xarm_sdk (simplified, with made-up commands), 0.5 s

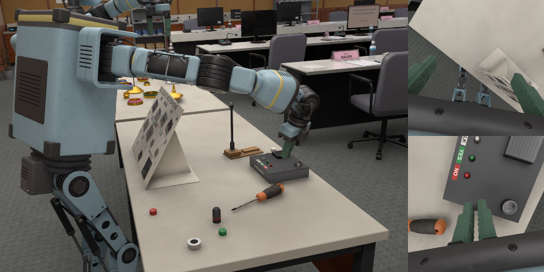R 412 -632 97, -1 30 -95, 100 3 0, 8. L 481 90 464, 0 0 -100, 0 -100 0, 110. Base. Camera -655 -1349 608, 65 68 -33, 71 -70 -4
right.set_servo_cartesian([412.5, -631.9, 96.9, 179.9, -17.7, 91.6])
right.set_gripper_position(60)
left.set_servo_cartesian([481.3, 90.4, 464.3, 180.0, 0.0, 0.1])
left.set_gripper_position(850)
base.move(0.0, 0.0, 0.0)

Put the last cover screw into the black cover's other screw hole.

right.set_servo_cartesian([413.3, -631.6, 77.6, 179.9, -17.7, 91.6])
right.set_gripper_position(0)
left.set_servo_cartesian([481.5, 90.5, 464.0, 180.0, 0.0, 0.1])
